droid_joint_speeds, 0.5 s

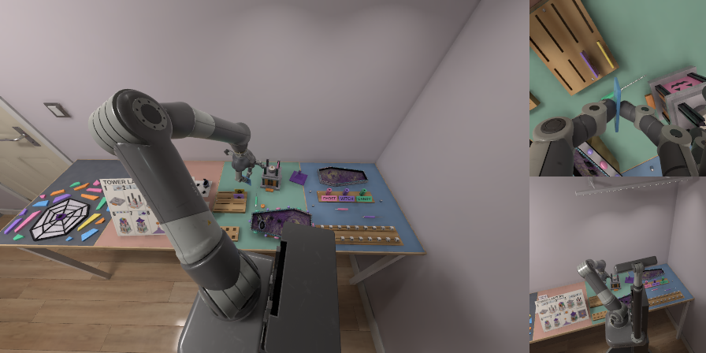R joints 31 36 -56 114 24 54 -9, 177 -495 178, -3 -9 -100, -38 -92 9, 0, tips 0 -13 175, 30 106 171, 0 9 178, -30 106 170. Torso joints 814. Base. Head -78 48. Camera -44 79 859, 14 -65 -74, -98 -21 0

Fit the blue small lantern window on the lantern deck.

[0.39, 0.54, -0.34, -0.88, -0.11, 0.97, 1.21, 1.00, 0.000, 0.000, 0.000, 0.000, -0.017, 0.007, 0.000, 0.000, 0.000, 0.000, -0.014, 0.007, 0.000, 0.000, 0.000, 0.000, 0.00, 0.00]
